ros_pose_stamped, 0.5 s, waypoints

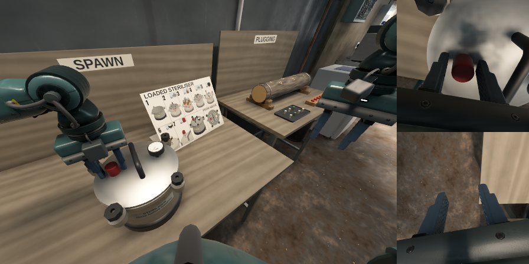R 344 -331 270, 0 0 -100, 74 67 0, 44. L 341 207 193, 0 0 -100, 50 -86 0, 40. Base. Camera 116 -4 475, 80 -4 -61, -5 -100 0
right_pose: {position: {x: 0.3443, y: -0.3307, z: 0.2698}, orientation: {x: -0.407, y: -0.914, z: 0.001, w: 0.002}}
right_gripper: {position: 0.0438}
left_pose: {position: {x: 0.3414, y: 0.2066, z: 0.1931}, orientation: {x: -0.966, y: -0.260, z: -0.001, w: 0.002}}
left_gripper: {position: 0.0396}
base: {forward: 0.0000, left: 0.0000, turn_left: 0.000}

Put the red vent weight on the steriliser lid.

right_pose: {position: {x: 0.3445, y: -0.3304, z: 0.2696}, orientation: {x: -0.406, y: -0.914, z: 0.001, w: 0.002}}
left_pose: {position: {x: 0.3410, y: 0.2148, z: 0.2514}, orientation: {x: -0.966, y: -0.260, z: -0.003, w: 0.005}}
left_gripper: {position: 0.0556}
